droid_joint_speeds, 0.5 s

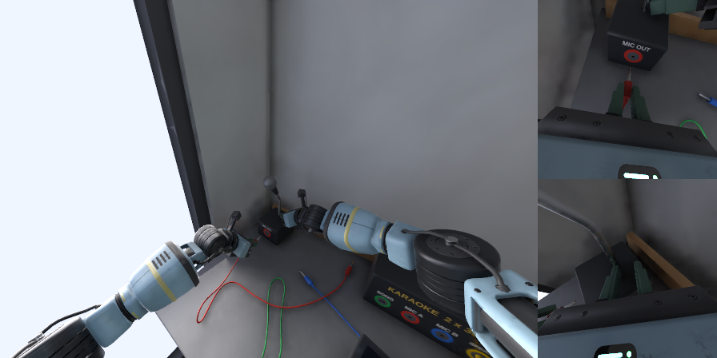R joints 105 13 -108 51 -124 16 45, 782 -72 875, 75 36 -55, 44 -90 0, 24. L joints 72 21 -53 77 -133 48 1, 670 63 835, 57 -48 -66, -64 -77 0, 13. Torso joints 426. Base. Camera 191 0 1363, 88 0 -47, 0 -100 0

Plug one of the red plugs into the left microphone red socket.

[0.00, -0.01, -0.01, -0.02, 0.01, -0.01, -0.01, 0.78, 0.05, -0.06, -0.01, -0.12, 0.05, -0.02, -0.08, 1.00, -0.001, 0.000, 0.000, 0.000]
